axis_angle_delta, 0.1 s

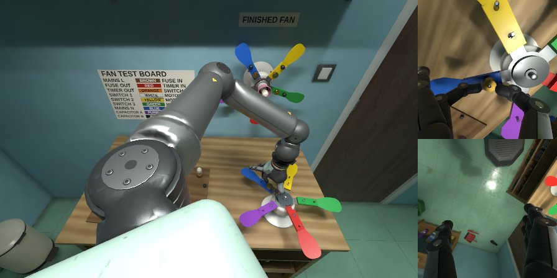R 522 -270 453, 0 0 -100, 0 100 0, 126, tips 0 -75 145, 23 74 147, 0 74 147, -23 74 147. L 509 357 119, 1 7 -100, -2 -100 -7, 21, tips 0 22 129, 23 -99 132, 0 -16 130, -23 -103 128. Base. Head 64 42. Camera 92 75 785, 32 66 -67, 90 -44 0

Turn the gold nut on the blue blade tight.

right position: 0.0 0.0 0.0; rotation: 0.06 -1.00 0.01 0.1
left position: -0.1 0.0 0.1; rotation: 0.00 0.00 1.00 29.0; gripper: 3.3; thumb: 0.0 0.8 0.0; index: 0.0 -0.2 -0.1; middle: 0.0 -0.8 0.1; ring: 0.0 -0.1 0.0
